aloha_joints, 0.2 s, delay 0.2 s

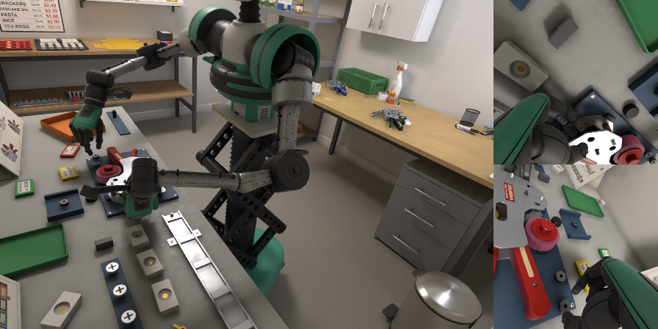R joints 54 51 -64 105 63 -54 3, 495 -122 38, 0 -1 -100, 70 71 -1, 15, tips 15 26 124, 15 68 125, 7 44 67, -10 41 59, -21 40 53. L joints 25 36 -17 90 78 -93 104, 463 159 40, -9 -97 -24, -2 -24 97, 14, tips 15 -32 125, 24 -61 125, 6 -61 125, -10 -40 66, -22 -39 59. Torso joints 304. Base. Camera 598 837 537, -52 -69 -51, -83 55 10
[0.431, 0.629, -0.299, 1.579, 1.367, -1.617, 1.812, 0.15, 0.015, -0.032, 0.125, 0.024, -0.061, 0.125, 0.006, -0.061, 0.125, -0.010, -0.040, 0.066, -0.022, -0.039, 0.059, 0.945, 0.895, -1.113, 1.835, 1.107, -0.936, 0.056, 0.16, 0.015, 0.026, 0.124, 0.015, 0.068, 0.125, 0.007, 0.044, 0.067, -0.010, 0.041, 0.059, -0.021, 0.040, 0.053, 0.304, 0.000, 0.000, 0.000]

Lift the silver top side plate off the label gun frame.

[0.430, 0.616, -0.307, 1.591, 1.357, -1.608, 1.829, 0.15, 0.015, -0.032, 0.125, 0.024, -0.062, 0.125, 0.006, -0.062, 0.125, -0.010, -0.040, 0.067, -0.021, -0.040, 0.059, 1.053, 0.873, -1.059, 1.815, 1.452, -1.099, -0.378, 0.18, 0.015, 0.024, 0.125, 0.015, 0.069, 0.125, 0.006, 0.044, 0.073, -0.010, 0.040, 0.064, -0.021, 0.039, 0.060, 0.304, 0.000, 0.000, 0.000]
